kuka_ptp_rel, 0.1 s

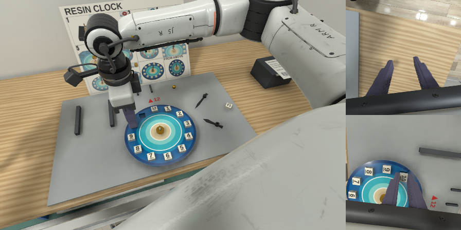R joints 92 28 -95 99 -89 86 -3, 451 -92 63, 0 0 -100, 96 -27 0, 19. L joints 110 51 -110 89 -78 86 -142, 505 316 127, 1 0 -100, -5 100 0, 50. Torso joints 359. Base. Head -32 52. Camera 134 -40 471, 52 -33 -79, -53 -85 0

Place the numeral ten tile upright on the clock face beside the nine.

R: PTP_REL {A1 -0.14, A2 -0.01, A3 -0.08, A4 -0.01, A5 -0.15, A6 -0.13, A7 0.01}
R: GRIP(9.1)
